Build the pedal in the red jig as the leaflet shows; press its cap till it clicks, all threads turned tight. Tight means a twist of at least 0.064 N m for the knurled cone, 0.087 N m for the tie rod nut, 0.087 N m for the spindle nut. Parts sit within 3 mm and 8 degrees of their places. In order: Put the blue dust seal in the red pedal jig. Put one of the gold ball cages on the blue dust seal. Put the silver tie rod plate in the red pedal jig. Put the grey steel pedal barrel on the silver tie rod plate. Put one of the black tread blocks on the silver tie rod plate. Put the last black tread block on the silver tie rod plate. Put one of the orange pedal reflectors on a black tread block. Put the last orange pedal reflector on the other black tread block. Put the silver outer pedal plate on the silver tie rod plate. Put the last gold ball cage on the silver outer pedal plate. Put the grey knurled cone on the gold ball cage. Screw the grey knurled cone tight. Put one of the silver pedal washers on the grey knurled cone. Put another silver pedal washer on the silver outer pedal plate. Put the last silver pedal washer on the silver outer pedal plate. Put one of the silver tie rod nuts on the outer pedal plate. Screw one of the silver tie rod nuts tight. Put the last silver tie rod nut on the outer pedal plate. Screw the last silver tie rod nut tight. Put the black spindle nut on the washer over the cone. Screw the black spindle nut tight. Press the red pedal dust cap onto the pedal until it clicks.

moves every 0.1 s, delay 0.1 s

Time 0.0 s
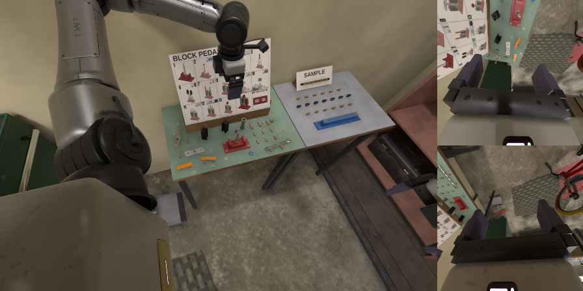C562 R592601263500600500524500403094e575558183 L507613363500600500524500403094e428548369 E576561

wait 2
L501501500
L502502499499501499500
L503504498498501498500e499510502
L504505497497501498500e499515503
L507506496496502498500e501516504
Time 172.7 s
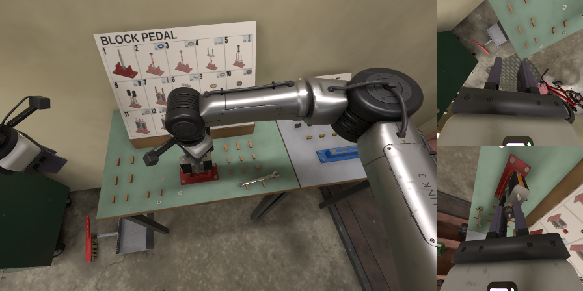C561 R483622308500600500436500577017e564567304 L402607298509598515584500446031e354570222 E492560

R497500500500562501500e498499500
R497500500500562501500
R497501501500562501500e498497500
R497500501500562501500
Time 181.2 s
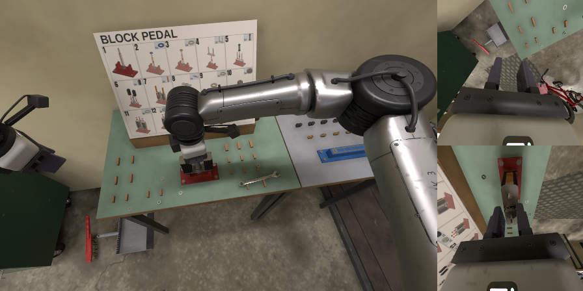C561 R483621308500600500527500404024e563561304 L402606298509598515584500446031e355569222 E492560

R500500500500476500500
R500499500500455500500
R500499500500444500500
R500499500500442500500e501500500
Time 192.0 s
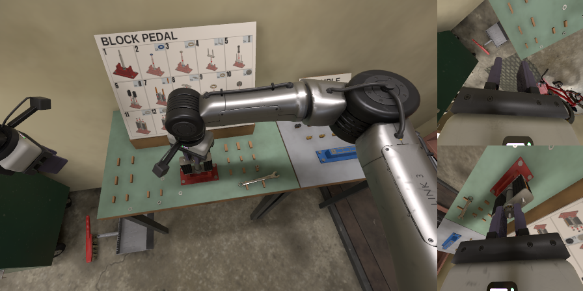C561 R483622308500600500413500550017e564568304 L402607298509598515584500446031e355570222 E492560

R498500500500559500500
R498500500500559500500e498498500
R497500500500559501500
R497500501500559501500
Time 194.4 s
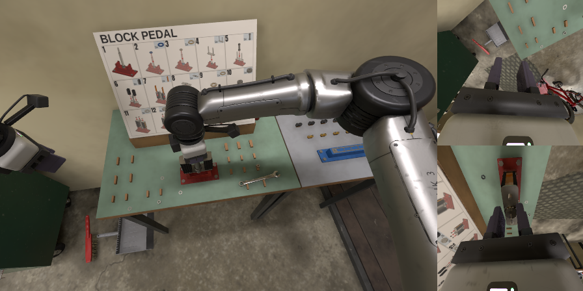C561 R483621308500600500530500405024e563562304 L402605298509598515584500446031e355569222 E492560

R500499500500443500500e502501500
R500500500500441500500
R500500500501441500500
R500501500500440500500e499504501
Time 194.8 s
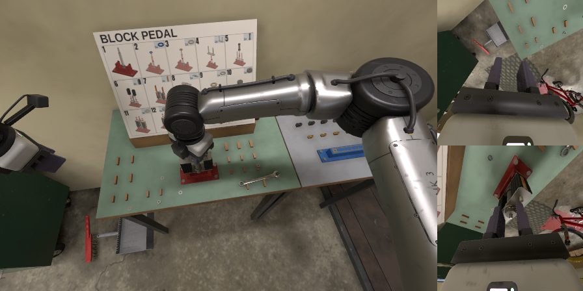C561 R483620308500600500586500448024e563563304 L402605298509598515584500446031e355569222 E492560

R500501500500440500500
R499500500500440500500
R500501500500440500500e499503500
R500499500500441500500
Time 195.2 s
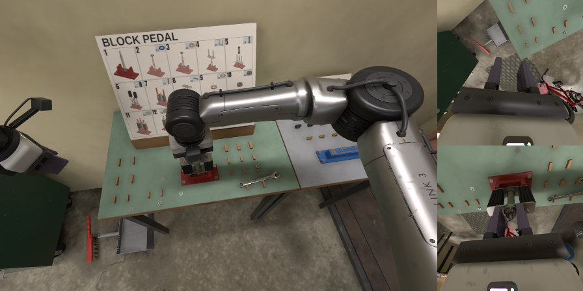C561 R483623308500600500595500532024e564567304 L402608298509598515584500446031e355570222 E492560

R500500500500441500500
R500500500500441500500e500501500
R500501499500440500500
R500500499500440500500
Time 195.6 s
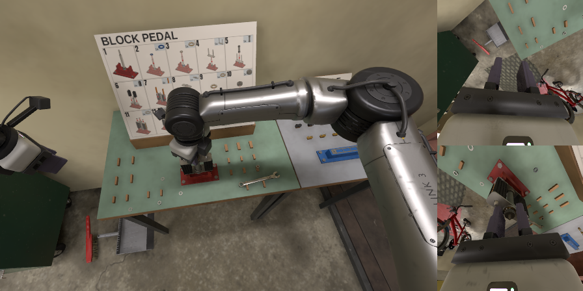C561 R483622308500600500539500592024e564567304 L402607298509598515584500446031e355570222 E492560

R500500500500441500500e500501500
R500500501501441500500
R500499501501441500500
R500500499500440500500
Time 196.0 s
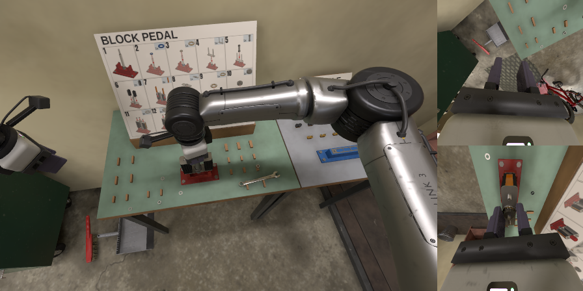C561 R483621308500600500455500589024e564567304 L402606298509598515584500446031e355570222 E492560

R500500500500440499500e500500500
R500500500500441500500
R500501500500441500500
R500501499500445500476e499500500
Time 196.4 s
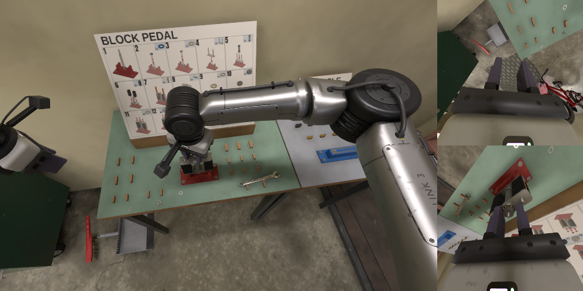C561 R482621308500600500403500525024e564568304 L402606298509598515584500446031e355570222 E492560

R500500500500464500500
hold
hold
hold
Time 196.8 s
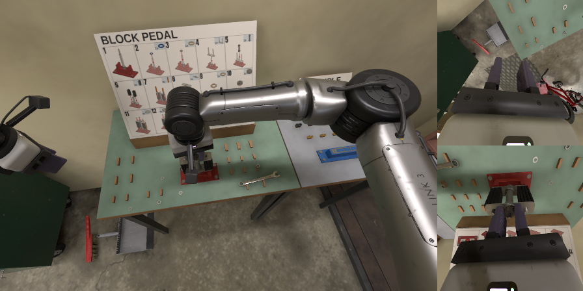C561 R483621308500600500404500472017e564568304 L402606298509598515584500446031e355570222 E492560

hold
hold
hold
R499500500500522500500
R499500500500545500500
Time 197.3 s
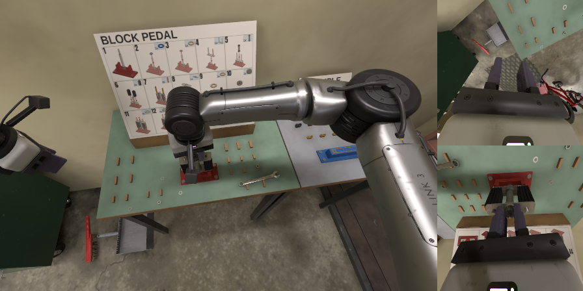C561 R483621308500600500403500475017e564568304 L402606298509598515584500446031e355570222 E492560

R499500499500556500500e499499500
R499500499501557500500
R498500499500557500500
R498500500500557501500e498498500
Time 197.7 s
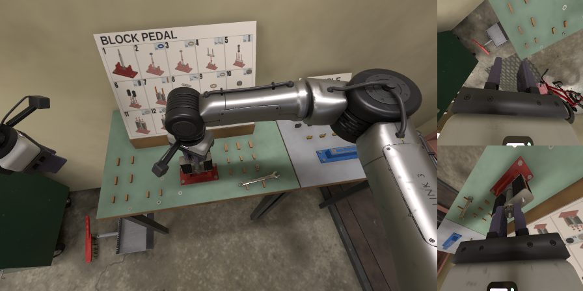C561 R483621308501600500414500550017e564568304 L402606298509598515584500446031e355570222 E492560

R498500500500557501500
R497500500500557501500
R497500500500557501500e498498500
R497500501500557501500
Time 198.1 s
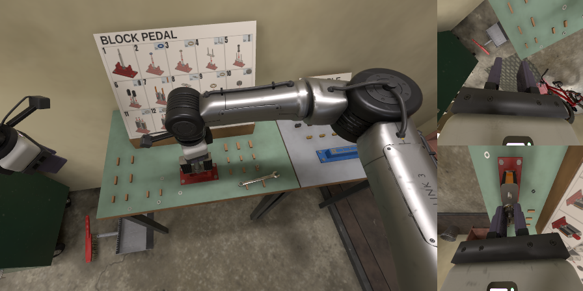C561 R483621308501600500477500597017e564567304 L402607298509598515584500446031e354570222 E492560

R497500501500557501500
R497500501501558501500e498498500
R497500502501558500500
R497500502500557501500e498497500
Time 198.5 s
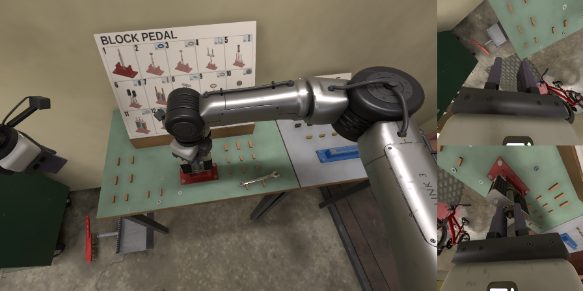C561 R483622308501600500555500583017e564567304 L402607297509598515584500446031e354570222 E492560

R497500502501557501500
R497500502501554501500
R498500502500536501500
hold
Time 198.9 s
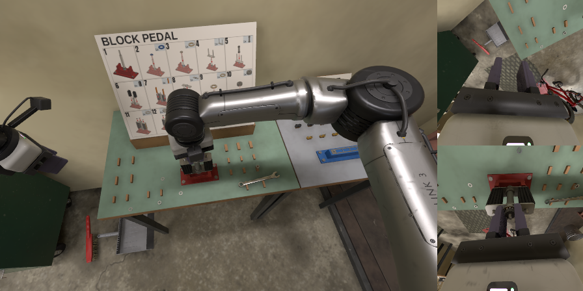C561 R483622308500600500597500523018e564566304 L402607298509598515584500446031e355570222 E492560

hold
R499500499500501500500
hold
hold
R499500499500501500510
R499500499500501500506
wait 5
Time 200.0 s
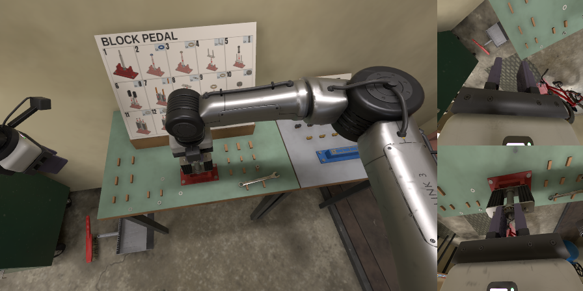C561 R483622308500600501598500517018e564566304 L402607298509598515584500446031e355570222 E492560

hold
hold
R500500501
R500495501e501493499
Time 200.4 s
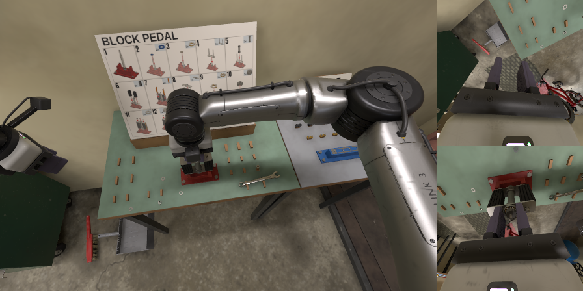C561 R483622308500600500599500517024e564566304 L402607298509598515584500446031e355570222 E492560

R500486500
R495479499
R487477498
R473488497500501500500
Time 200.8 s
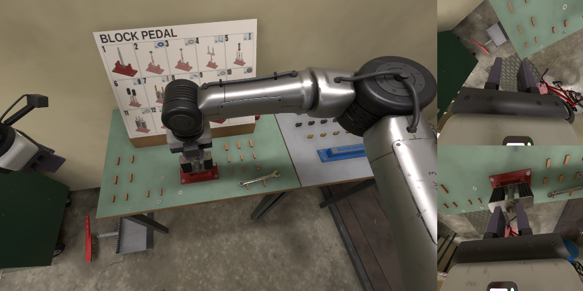C561 R482616308500600500599500517024e563561304 L402605297509598515584500446031e355569222 E492560

R460504495
R453518494500501500500
R452524493500501500500e452515495
R459527495500501500500e457514493
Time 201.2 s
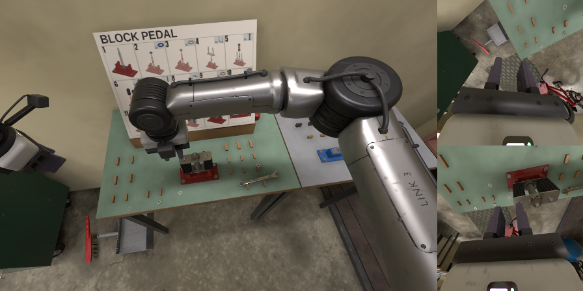C561 R467616307500600500599500516024e549562303 L402606298509598515584500446031e355569222 E492560

R469530496500501500500
R480534498
R489534499
R495536500
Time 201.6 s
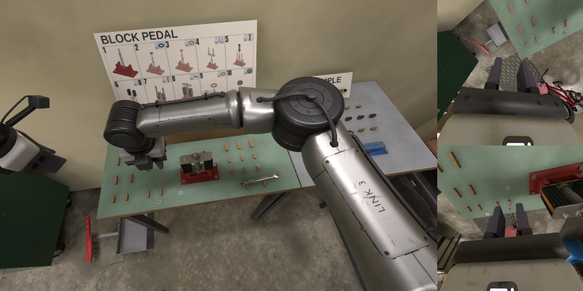C561 R454628305501600500599499514024e534570301 L402606297509598515584500446031e355569222 E492560

R498536500
R500532500
R500526500
R500516500e498506499
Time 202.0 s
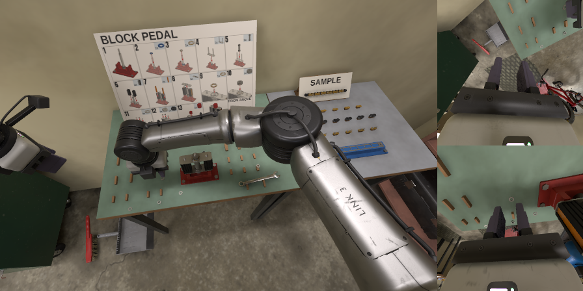C561 R452643305501600500599499514024e532579299 L402606298509598515584500446031e355569222 E492560

R500507500
hold
hold
hold
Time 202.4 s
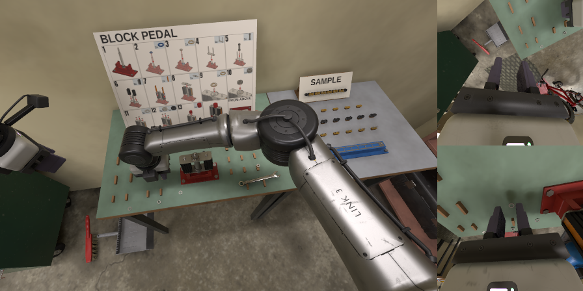C561 R452647305500600500599500514024e531580299 L402605298509598515584500446031e355569222 E492560

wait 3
R501509499
R501516499
R502519499
R501515499
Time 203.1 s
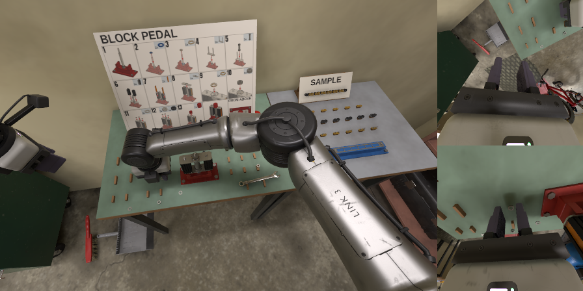C561 R452650305500600500599500514024e531582299 L402606298509598515584500446031e355569222 E492560

R501508500
hold
R500502500500501500497
hold
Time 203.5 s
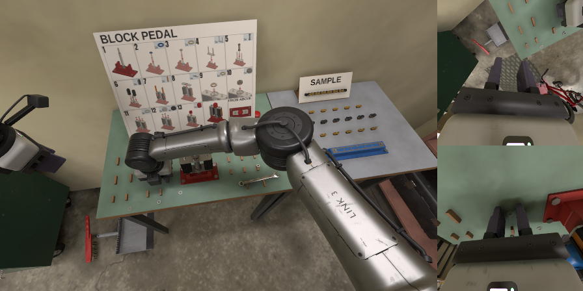C561 R453653304500600500599500514024e531584299 L402606298509598515584500446031e355569222 E492560

hold
hold
hold
R500502500500500500497
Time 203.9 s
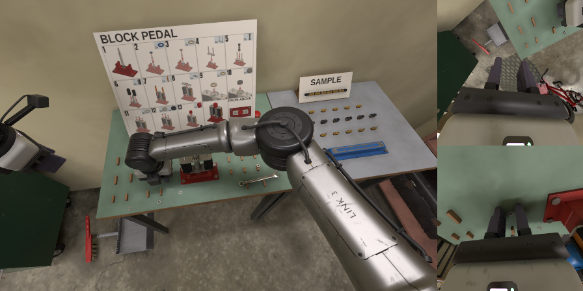C561 R453653305500600500599500514021e531585299 L402606298509598515584500446031e355569222 E492560

hold
R500502500500500500497
hold
R500502500500500500497
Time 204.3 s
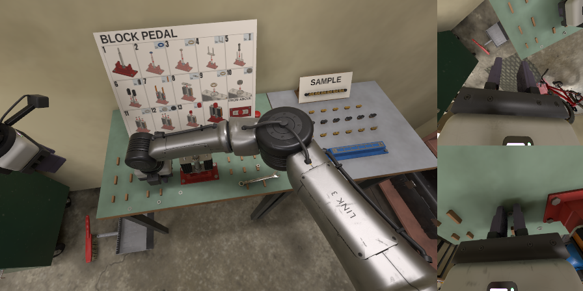C561 R453653305500600500599500514015e531585299 L402606298509598515584500446031e355569222 E492560

hold
R500502499500500500497
hold
hold
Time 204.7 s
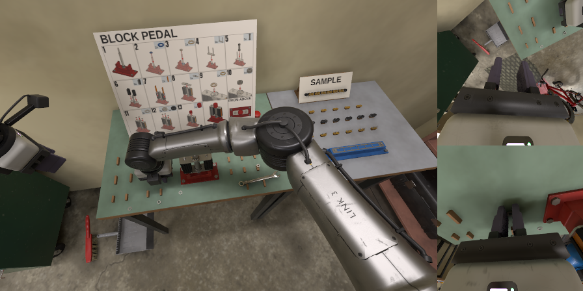C561 R453653305500600500599500514012e531585299 L402606298509598515584500446031e355569222 E492560

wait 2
R500493499
R500483499
R500472500
R501466501e503478503
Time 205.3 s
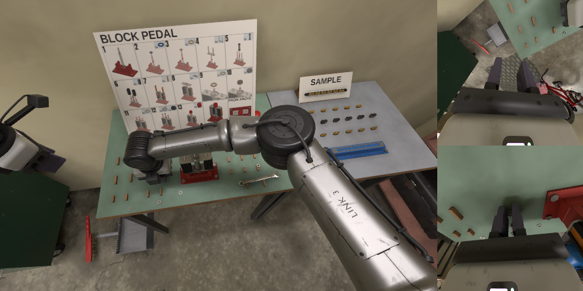C561 R453650304500600500599500514011e531583299 L402606297509598515584500446031e355569222 E492560

R502464501e504476503
R505465501e508477504
R509467501 Le500503500
R516466501
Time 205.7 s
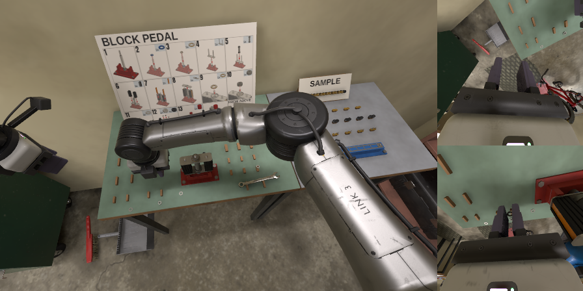C561 R454637305500600500599500514011e534574300 L402606298509598515584500446031e355570222 E492560

R525465503
R534468505
R542468505
R545472505
